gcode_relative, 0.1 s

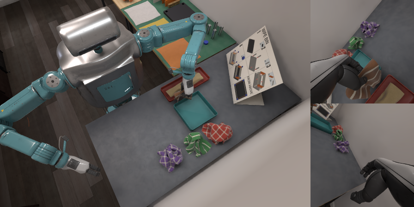R 474 -297 933, 14 10 -98, 80 57 18, 59, tips 15 10 124, 21 84 125, 4 84 125. L 356 317 930, -39 5 -92, -91 14 39, 0, tips 16 -45 121, 21 -60 124, 4 -59 124. Base. Camera 719 -42 1781, -40 19 -90, 52 86 -5

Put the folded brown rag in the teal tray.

T1 G91 G1 X0.0 Y0.0 Z0.0 A0.0 B0.0 C0.0 S59.5
T2 G91 G1 X-3.4 Y6.9 Z-2.7 A0.2 B0.4 C2.1 S0.0
